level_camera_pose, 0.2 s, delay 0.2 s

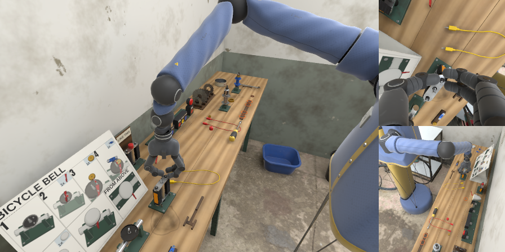R -81 625 625, 0 100 0, 100 0 10, 6, tips 0 -15 159, 15 10 159, -15 16 161. Base. Camera 736, 1 54 84, 100 -2 0
R480656406500600500600500510006t500500500i500500500m500500500 B500500500

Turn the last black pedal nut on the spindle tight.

R479656406500600500584500554000t500505499i500498500m500494499
